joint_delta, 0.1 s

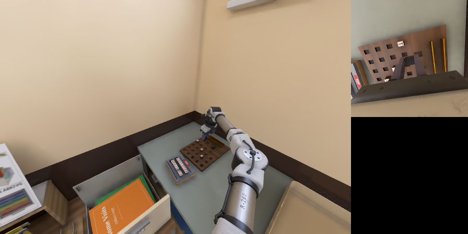R joints 22 92 -91 50 -83 81 -30, 948 66 887, 11 16 -98, 84 -54 1, 25. Torso joints 609. Base. Camera 255 32 1427, 82 30 -49, 35 -94 0

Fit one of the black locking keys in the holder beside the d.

R555510497660495489625475 B500500500
